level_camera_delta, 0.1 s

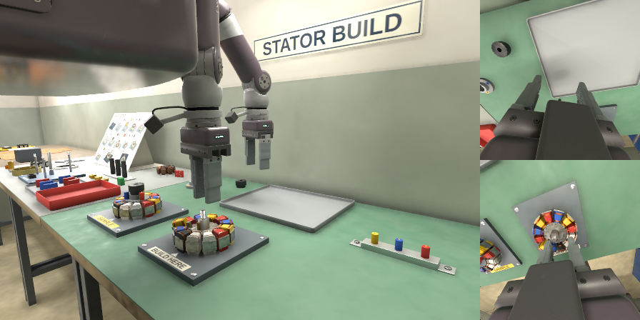R -65 148 506, 0 100 0, 62 0 -78, 31. L 46 147 802, -1 100 0, 43 0 -90, 71. Base. Camera 259, 0 17 99, 100 2 0

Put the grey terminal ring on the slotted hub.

R500500500 B505516444
